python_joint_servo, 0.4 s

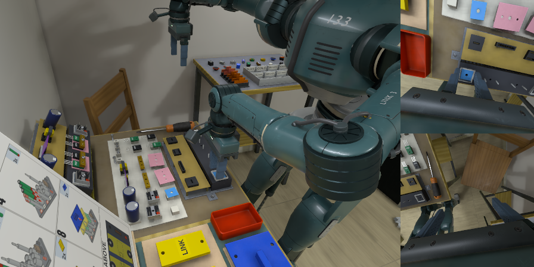R joints 114 90 -106 122 -86 97 -147, 333 -395 217, 0 0 -100, 0 -100 0, 110. L joints 79 24 -100 112 -105 80 -90, 354 43 60, 0 0 -100, 0 -100 0, 33. Torso joints 430. Base. Camera 609 520 534, -32 -76 -56, -94 35 6
right.servo_j([1.985, 1.564, -1.846, 2.131, -1.494, 1.687, -2.570])
right.gripper.move(0.110)
left.servo_j([1.374, 0.417, -1.751, 1.949, -1.838, 1.403, -1.571])
left.gripper.move(0.033)
torso.move(0.430)
base.move(0.000, 0.000, 0.000)

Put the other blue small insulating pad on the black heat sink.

left.servo_j([1.388, 0.386, -1.712, 1.685, -1.766, 1.388, -1.755])
left.gripper.move(0.037)
